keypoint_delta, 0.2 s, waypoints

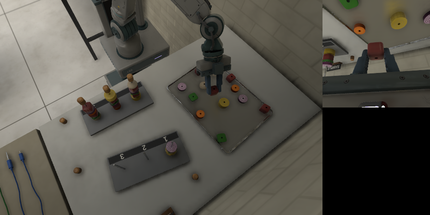R 194 586 329, 16 80 -58, 96 -1 26, 30. Base. Camera 712, -1 92 40, 100 1 0

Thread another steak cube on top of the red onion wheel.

R470476463508500500498501500
